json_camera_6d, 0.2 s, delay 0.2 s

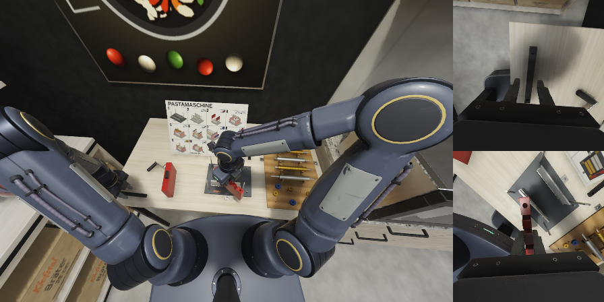R 7 116 599, 0 58 82, 69 -59 41, 16. L -471 195 716, 0 58 82, 10 -81 57, 36. Base. Head -3 55. Camera 1595, 0 -57 -82
{"right": {"position": [0.007, 0.116, 0.599], "rotation": [-0.719, -0.565, 0.404, 0.695, -0.589, 0.413], "gripper": 0.016}, "left": {"position": [-0.471, 0.195, 0.716], "rotation": [-0.995, -0.080, 0.058, 0.099, -0.813, 0.573], "gripper": 0.036}, "base": [0.000, 0.000, 0.000], "head": [-0.060, 0.959]}

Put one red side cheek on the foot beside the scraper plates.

{"right": {"position": [-0.022, 0.077, 0.595], "rotation": [-0.480, -0.719, 0.502, 0.877, -0.395, 0.274], "gripper": 0.000}, "left": {"position": [-0.471, 0.195, 0.716], "rotation": [-0.995, -0.080, 0.057, 0.099, -0.813, 0.573], "gripper": 0.036}, "base": [0.000, 0.000, 0.000], "head": [-0.058, 0.958]}
